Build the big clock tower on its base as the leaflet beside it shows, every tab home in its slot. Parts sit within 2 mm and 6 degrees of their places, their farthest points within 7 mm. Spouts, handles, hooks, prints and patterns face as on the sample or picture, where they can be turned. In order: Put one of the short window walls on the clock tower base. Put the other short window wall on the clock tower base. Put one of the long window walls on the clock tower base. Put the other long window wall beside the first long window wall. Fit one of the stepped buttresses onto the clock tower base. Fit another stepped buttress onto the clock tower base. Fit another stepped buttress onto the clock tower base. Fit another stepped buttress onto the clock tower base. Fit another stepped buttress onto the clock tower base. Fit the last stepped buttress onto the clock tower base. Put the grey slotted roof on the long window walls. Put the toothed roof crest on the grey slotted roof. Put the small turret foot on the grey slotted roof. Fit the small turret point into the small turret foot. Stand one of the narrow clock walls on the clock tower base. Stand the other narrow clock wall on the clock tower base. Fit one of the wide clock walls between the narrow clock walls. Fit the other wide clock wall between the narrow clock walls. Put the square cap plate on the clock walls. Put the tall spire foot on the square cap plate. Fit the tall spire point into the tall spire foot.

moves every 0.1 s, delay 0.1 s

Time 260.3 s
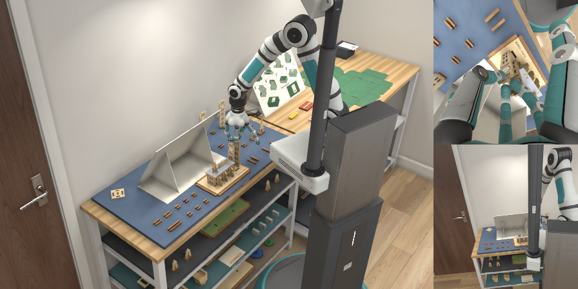C536 R517823705499600500436499423016t500484646i598468640m509513646r491513646l401468640e572682672

R500474504500506500500i509497494l490496492
R499471509500512500500i507497495l492497493
R498473518500516500500i505498496l494498495
R496476528500518500500i504499497l497499497
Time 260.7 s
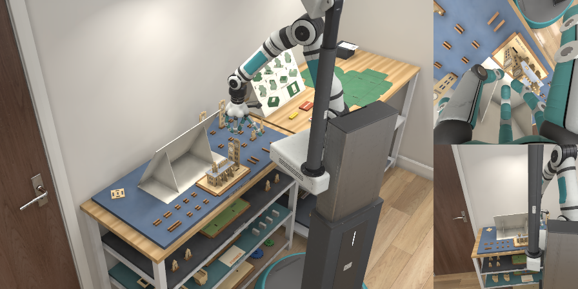C536 R516812708499600500427499432019t500482646i610464632m510514646r490514647l390464631e578679669

R495482535500518500500
R494488538500518500500
R494493539500518500500l497499497
R494495539500518500500
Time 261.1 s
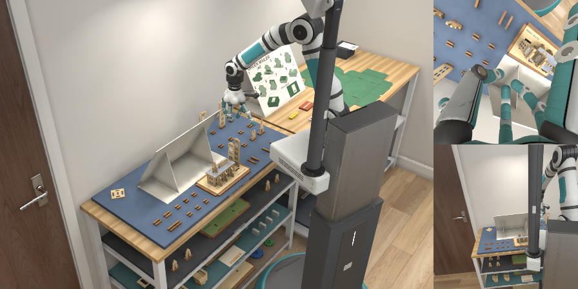C536 R513805724499600500411499455019t500482646i613464629m510514646r490514647l390464632e578680673

R494497539500518500500
R495499539501518500500l498499498
R495500539501518500500
R494501538500518500500l499500499
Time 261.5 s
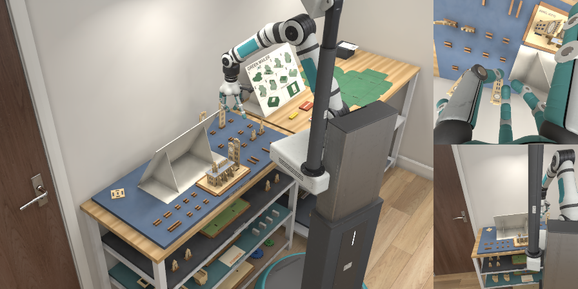C536 R510804741500600500402500482019t500482646i613464629m510514646r490514647l388463630e573685682

R494502538500518500500
R494502539501518500500
R494503539501517501500
R495504539501517501500
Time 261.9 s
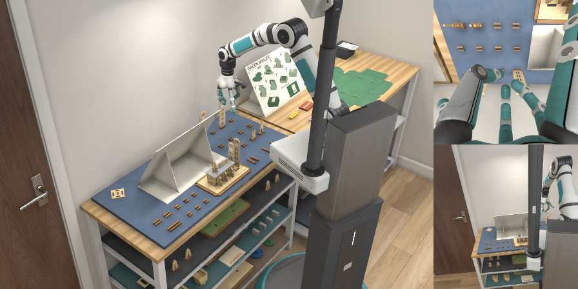C536 R506806759500600500400500510019t500482646i613464629m510514646r490514647l389464631e568692692

R495505539500518500500
R494506538500518500500
R494508538501518500500
R495510537501518500500
